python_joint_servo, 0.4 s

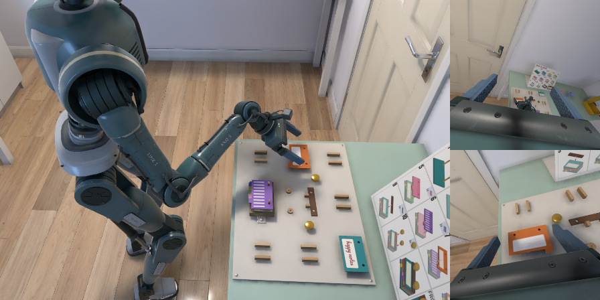R joints 15 12 -26 101 -19 -74 -131, 551 -207 57, 72 -26 -65, -35 -94 -1, 108. L joints 88 41 -33 122 76 -83 -128, 436 99 562, 72 -60 -36, -54 -80 26, 110. Torso joints 435. Base. Camera 105 -922 915, 19 66 -73, 95 -30 -1
right.servo_j([0.256, 0.216, -0.450, 1.765, -0.324, -1.299, -2.293])
right.gripper.move(0.108)
left.servo_j([1.540, 0.724, -0.578, 2.127, 1.320, -1.454, -2.234])
left.gripper.move(0.110)
torso.move(0.435)
base.move(0.000, 0.000, 0.000)

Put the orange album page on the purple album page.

right.servo_j([0.272, 0.217, -0.447, 1.695, -0.316, -1.249, -2.280])
